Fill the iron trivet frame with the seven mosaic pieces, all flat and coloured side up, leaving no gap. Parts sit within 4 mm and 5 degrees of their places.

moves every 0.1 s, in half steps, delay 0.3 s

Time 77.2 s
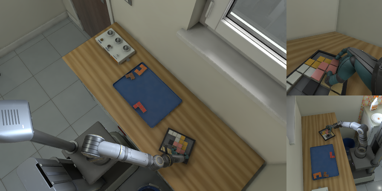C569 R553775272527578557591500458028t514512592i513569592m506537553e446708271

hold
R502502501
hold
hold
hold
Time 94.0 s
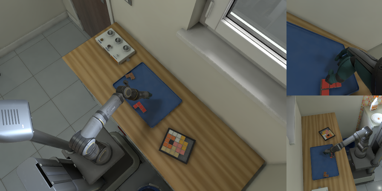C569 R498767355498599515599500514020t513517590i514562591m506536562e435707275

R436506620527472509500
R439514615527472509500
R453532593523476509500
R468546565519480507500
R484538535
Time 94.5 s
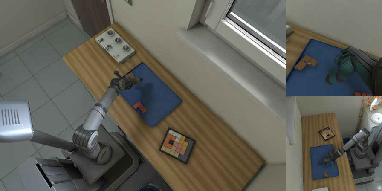C569 R484767381488594532594500534020t513517590i514562591m506536562e438708284

R493522515
hold
hold
hold
hold
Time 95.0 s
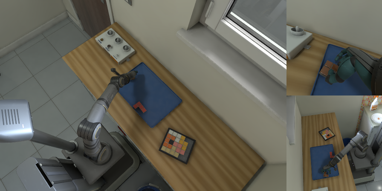C569 R478773392481590540590500544020t513517590i514562591m506536562e440709289

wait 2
R500512504500498500500t500497500i500503500
R498524508t499492502i499509502
R498532508t499489505i499511505
R500528504
R499518502
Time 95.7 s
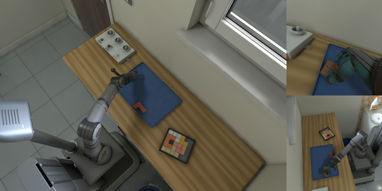C569 R477775393481590540590500544024t513514590i513565592m506536562e440710290

hold
hold
R503500499
hold
hold
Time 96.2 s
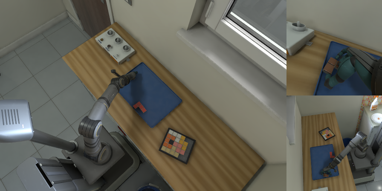C569 R477779393481590540590500545037t512505595i513574596m506536562e440710291

hold
Rt500502498i500497497
Rt500505496i500495495
hold
Rt500504497i500496498
Rt501504498i501496499
Rt500499501i500500499
Rt500502501i500497499m500500499
Rm500500498
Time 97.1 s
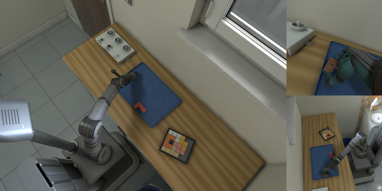C569 R477779393481590540590500545030t513510591i513569592m506536562e440710291

Rt500505499i501495500
Rt500505498m500500498
Rt500506498i501494499m500500498
Rt500507498i501493499m500500498
R500498500i501492498m500500498
R501480498499502502500t500507498i501491498m500500498
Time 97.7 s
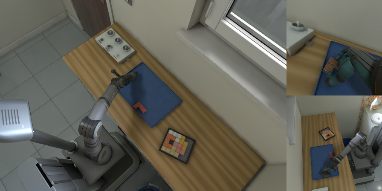C569 R477779393481590540590500545029t513511591i513568591m506537559e440710291

R502460497499506502500
R514436481502520501500t499508498i501489498m500500498
R525426459500536500500
R544438428500550500500t499510498i501488497
R559462403500558500500
R570484385500562500500t500511497i502486496m500501499
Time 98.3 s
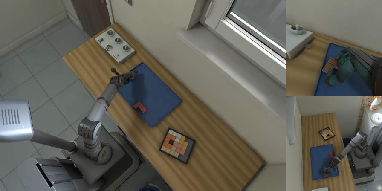C569 R478772392483590541592500539028t514512591i513569592m506537556e439709288

R575494377500564500500
R576498375500564500500t500512497m500501498
R576500375500566500500t500513496i502485495
R576500375498566499500
R578502376498566499500
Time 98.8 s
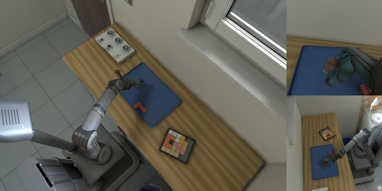C569 R491766371500589545600500498029t513512592i513569592m506537555e435707277

R578502376497564501500
R577502378499564502500
R575500377499566502500
R575500380500566500500
R577500378498566499500
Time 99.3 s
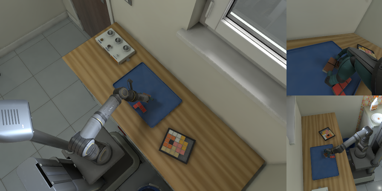C569 R507766346520590540589500454028t513512592i513569592m506538554e434707272

R575502380498564499500
R575500380498564499500
R577500381498564499500
R577500381500564500500
R577500381500564500500
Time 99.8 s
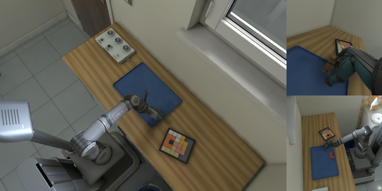C569 R523766320536590526558501419028t514512592i513569592m506538554e436707274

R577500381500564500500
R577500381498564499500
R577500381498564499500e574530552
R577500381498564499500e585540552
R578504383498564499500e597550545
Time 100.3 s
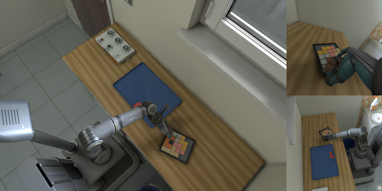C569 R540766295543590508516501401028t514512592i513569592m506538554e447709282

R575512389498562499500
R558532411500552500500
R540546442500540500500
R520538470500524500500
R508522486498512499500
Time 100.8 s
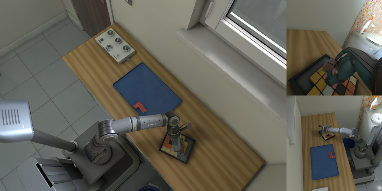C569 R555767270542590487470500405028t514512592i513569592m506538554e466719290

hold
R500502500
hold
hold
Rt499512496i503484495m500500499
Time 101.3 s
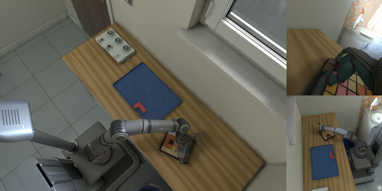C569 R559773264540590481456500410028t514512592i513569592m506538554e472724291

hold
hold
R502500501497498501500
R502504504496498500500
R502508504494498499500
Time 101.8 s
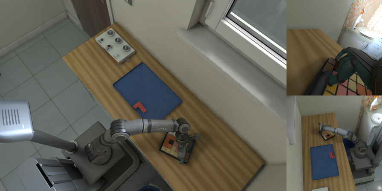C569 R559773264540590481457500410028t513512592i514569592m506538553e472724291

R501510503
R499510502
R499510502500500500500
R499508502
R499506502
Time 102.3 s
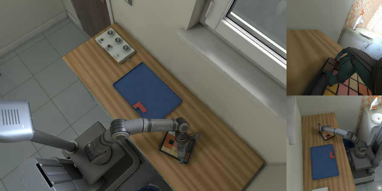C569 R559775265540589478458497409028t513512592i514569592m506538553e472724292

R499506502
R499508502
R500506500
hold
hold
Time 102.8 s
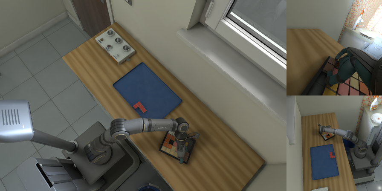C569 R559776265540589479458497410028t513512592i514569592m506538553e472724292

hold
Rt500506498i501492498
Rt499500500i500499500
Rt499499500i500501501
Rt500498501i500502503
Rt500497501i500503503
Rt500496502i499501501m500499504
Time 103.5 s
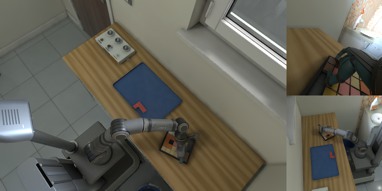C569 R559777265540589479457497410029t513512592i514569592m506538553e472724292

Rt500497501m500500505
Ri499500499m500500505
R500490500500498500500m500500504
R500472500500496500500
R503456507500484500500m500499502
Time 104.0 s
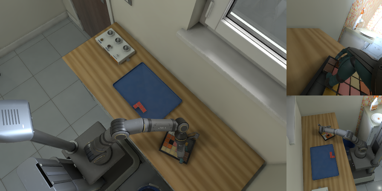C569 R559777265540589479457497410034t513508593i513571594m506537557e472724292

R510450518500468500500m500500502
R516458535500450500500m500500502
R519472554502438501500m499500502
R517484569502430501500
R512492577502426501500
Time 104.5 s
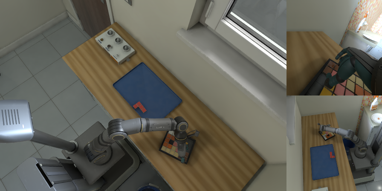C569 R560770268543589485472498404034t513508593i513571594m506537561e468721291

R505498585500424500500m500500501
R495498588500424500500
R484500591500424500500
R476498593502424501500
R466500594501424503500
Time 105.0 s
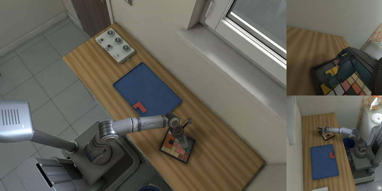C569 R562768284544589509523498403034t513508593i513571594m505537562e458714287

R456498595502424501500
R446500593500426500500
R438498594500426500500
R429500593501426503500
R422498590501424503500
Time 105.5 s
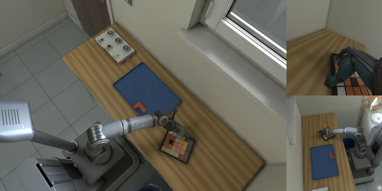C569 R555768305532590530571498429034t513508593i513571594m505537563e448709281

R413498585501424503500
R405498580499424502500
R396500575499424502500
R390500566500424500500
R385500559502424501500
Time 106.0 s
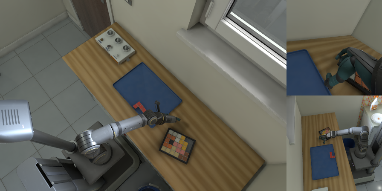C569 R537768324511590542597499476034t513507593i513571594m505537563e438707273

R378500550501424503500
R377508540499426502500
R381518531499426502500
R401530520499434502500
R430538511500448504500
